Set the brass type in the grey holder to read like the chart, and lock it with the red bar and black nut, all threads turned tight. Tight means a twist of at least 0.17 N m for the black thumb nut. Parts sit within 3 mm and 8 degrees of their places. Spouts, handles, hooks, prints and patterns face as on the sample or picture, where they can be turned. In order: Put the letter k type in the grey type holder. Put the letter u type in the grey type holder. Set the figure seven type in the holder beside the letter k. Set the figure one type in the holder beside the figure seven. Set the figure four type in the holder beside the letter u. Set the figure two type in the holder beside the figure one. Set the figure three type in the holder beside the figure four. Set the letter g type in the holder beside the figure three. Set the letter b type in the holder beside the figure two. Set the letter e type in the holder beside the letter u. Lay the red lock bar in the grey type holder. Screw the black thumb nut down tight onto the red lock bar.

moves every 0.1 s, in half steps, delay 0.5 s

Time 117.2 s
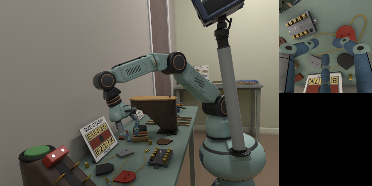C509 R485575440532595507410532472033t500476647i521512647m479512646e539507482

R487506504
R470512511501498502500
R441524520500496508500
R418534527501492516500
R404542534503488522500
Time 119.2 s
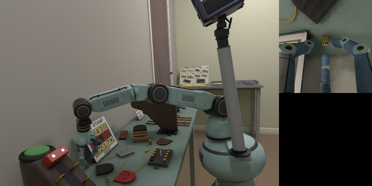C509 R430606460490598515412498453033t500476647i521512647m479512646e517541482

R495532506500512500500
R497518503
hold
hold
hold
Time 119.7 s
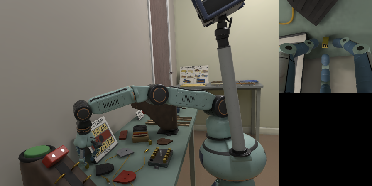C509 R430609460491598515410498457033t500476647i521512647m479512646e516542482

Rt500505500i495497500m504498500
hold
Rt500505500i495497500m504498500
Rt500505500i495497499m504498500
Rt500505500i495497499m504498500
Rt500505500i495497500m504498500
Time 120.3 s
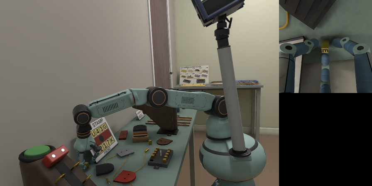C509 R429613461491598515408498460032t500476647i521512647m479512646e516545482

Rt500505500i496498500m504497500
Rt500501499i498499499m502499499
Rt500505497i494496496m506496496
Rt500508495i489494493m511493493
Rt500510495i488493493m512493494
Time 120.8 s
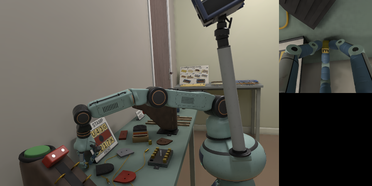C509 R429613461491598515408498460016t500485647i513508646m485509647e516545482

Rt500508497i491495495m509495496
Rt500506497i493496496m507496497
hold
hold
R501486497
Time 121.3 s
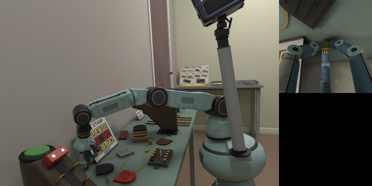C509 R429613461491598515408498460013t500486646i512507646m486508646e516545482

R502474493
R507470483
R513472475
R516468478500504500500
R527464485500508500500
